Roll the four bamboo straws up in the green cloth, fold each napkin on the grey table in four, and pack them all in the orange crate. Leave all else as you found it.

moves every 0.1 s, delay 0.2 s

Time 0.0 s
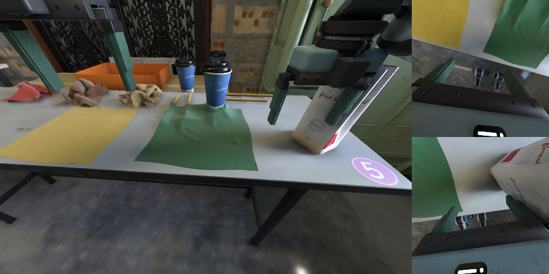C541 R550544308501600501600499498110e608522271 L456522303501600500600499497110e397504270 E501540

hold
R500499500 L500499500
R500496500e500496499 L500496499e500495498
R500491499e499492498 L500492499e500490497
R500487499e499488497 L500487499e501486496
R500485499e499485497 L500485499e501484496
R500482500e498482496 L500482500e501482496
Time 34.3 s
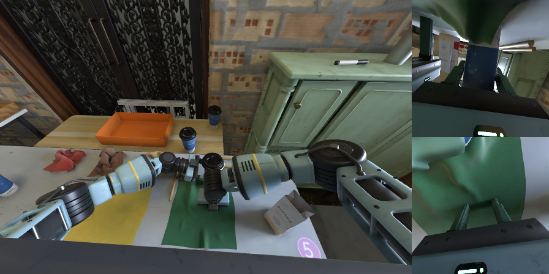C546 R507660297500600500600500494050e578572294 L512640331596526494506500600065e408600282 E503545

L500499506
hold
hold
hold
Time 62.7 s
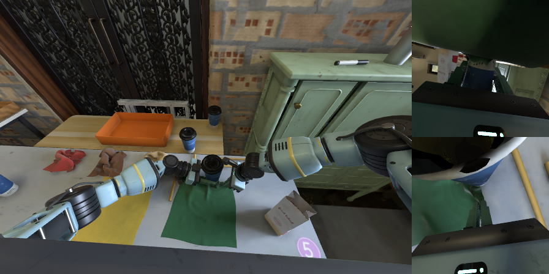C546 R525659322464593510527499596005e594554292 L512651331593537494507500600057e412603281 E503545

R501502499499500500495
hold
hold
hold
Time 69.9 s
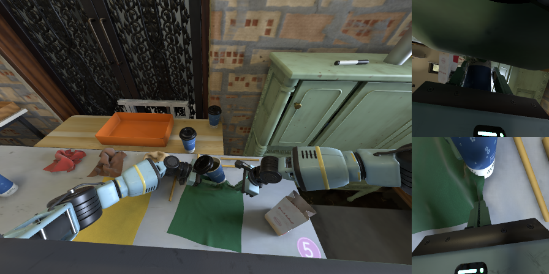C546 R535657316462592511526499596002e612560282 L513651330593536493507500600054e413604280 E503545

hold
hold
hold
hold
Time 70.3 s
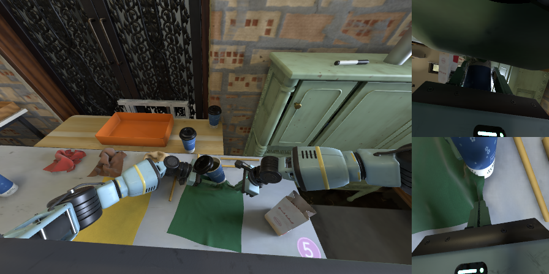C546 R535657316462592511526499596002e612560282 L513651330593536493507500600054e413604280 E503545

hold
hold
hold
hold
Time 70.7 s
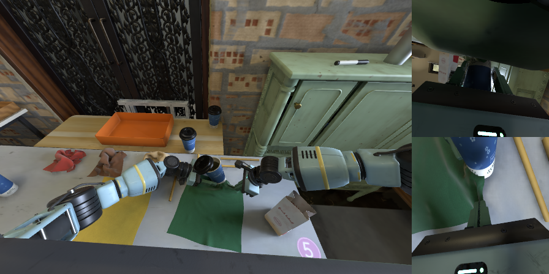C546 R535657316462592511526499596002e612560282 L513651330593536493507500600054e413604280 E503545

hold
hold
hold
hold
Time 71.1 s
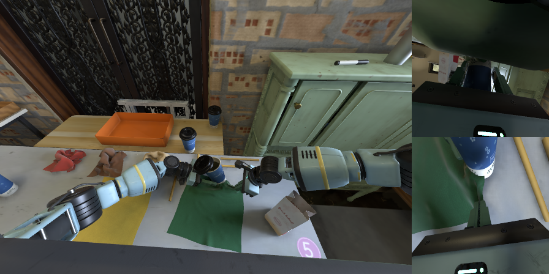C546 R535657316462592511526499596002e612560282 L513651330593536493507500600054e413604280 E503545

hold
hold
hold
hold
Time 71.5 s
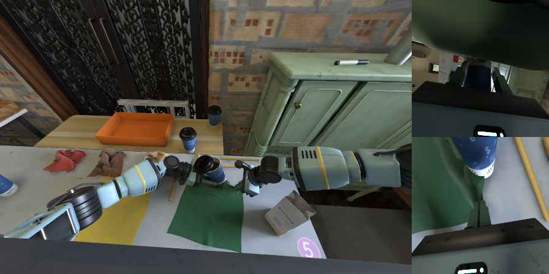C546 R535657316462592511526499596002e612560282 L513651330593536493507500600054e413604280 E503545

hold
hold
hold
hold
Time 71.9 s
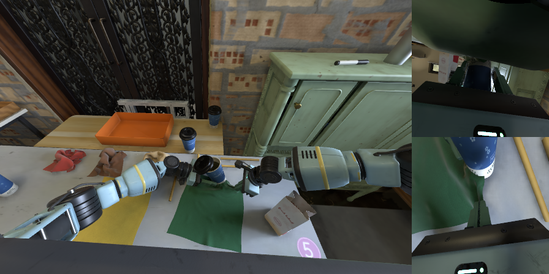C546 R535657316462592511526499596002e612560282 L513651330593536493507500600054e413604280 E503545

hold
hold
hold
hold
